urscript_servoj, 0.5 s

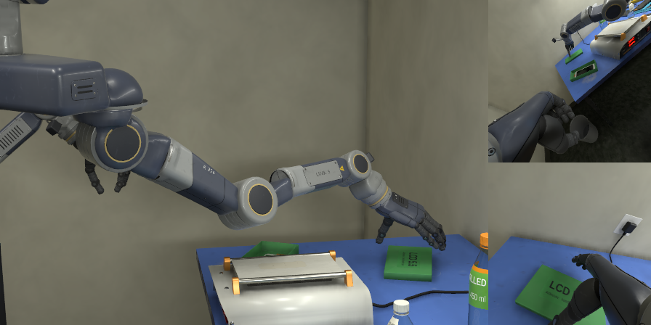R joints 23 64 -24 29 -6 -53 69, 744 -454 56, 34 8 -94, 41 -91 7, 96, tips 20 -19 120, 23 118 119, 4 120 123, -14 118 117, -30 107 100. L joints 64 49 -63 121 70 -87 -12, 410 156 166, 7 -8 -99, -63 77 -11, 24, tips 15 -27 124, 21 -66 125, 4 -66 125, -12 -66 121, -28 -69 109. Torso joints 507. Camera -873 -1229 611, 78 60 -21, 61 -80 -1
servoj([0.4037, 1.1088, -0.4110, 0.5100, -0.1041, -0.9258, 1.2033]) # right
rq_move(0) # right
set_thumb([0.020, -0.019, 0.120]) # right
set_index([0.023, 0.118, 0.119]) # right
set_middle([0.004, 0.120, 0.123]) # right
set_ring([-0.014, 0.118, 0.117]) # right
set_little([-0.030, 0.107, 0.100]) # right
servoj([1.1233, 0.8570, -1.1050, 2.1117, 1.2302, -1.5140, -0.2033]) # left
rq_move(191) # left
set_thumb([0.015, -0.027, 0.124]) # left
set_index([0.021, -0.066, 0.125]) # left
set_middle([0.004, -0.066, 0.125]) # left
set_ring([-0.012, -0.066, 0.121]) # left
set_little([-0.028, -0.069, 0.109]) # left
set_torso([0.507])

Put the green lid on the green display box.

servoj([0.3857, 1.0868, -0.4215, 0.4100, -0.1421, -0.8129, 1.2632]) # right
set_little([-0.031, 0.111, 0.098]) # right
rq_move(192) # left
set_middle([0.004, -0.065, 0.125]) # left
set_little([-0.027, -0.069, 0.109]) # left
